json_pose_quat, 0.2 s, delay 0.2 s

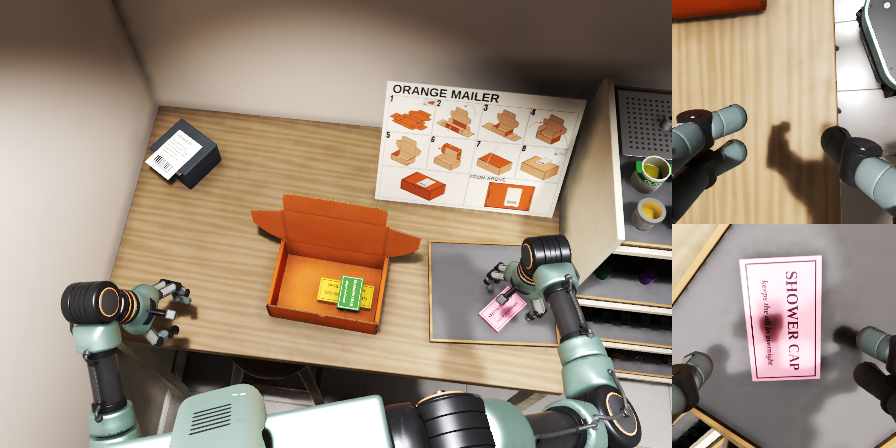R 375 -529 66, -2 3 -100, 85 53 0, 84, tips 0 -51 145, 12 50 147, -12 50 147. L 430 156 178, 13 -39 -91, -88 37 -29, 43, tips 0 31 145, 12 -29 147, -12 -30 146. Base. Camera 4 -87 1398, 42 -7 -91, -18 -98 0
{"right": {"position": [0.375, -0.529, 0.066], "rotation": [0.017, -0.485, -0.874, -0.010], "gripper": 0.084, "thumb": [0.000, -0.051, 0.145], "index": [0.012, 0.050, 0.147], "middle": [-0.012, 0.050, 0.147]}, "left": {"position": [0.430, 0.156, 0.178], "rotation": [0.048, 0.522, -0.827, 0.204], "gripper": 0.043, "thumb": [0.000, 0.031, 0.145], "index": [0.012, -0.029, 0.147], "middle": [-0.012, -0.030, 0.146]}, "base": [0.000, 0.000, 0.000]}

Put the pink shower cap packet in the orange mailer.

{"right": {"position": [0.375, -0.528, 0.052], "gripper": 0.074, "thumb": [0.000, -0.046, 0.145], "index": [0.012, 0.045, 0.147], "middle": [-0.012, 0.045, 0.147]}, "left": {"rotation": [0.048, 0.522, -0.827, 0.205], "gripper": 0.044, "index": [0.012, -0.030, 0.147], "middle": [-0.012, -0.030, 0.147]}}
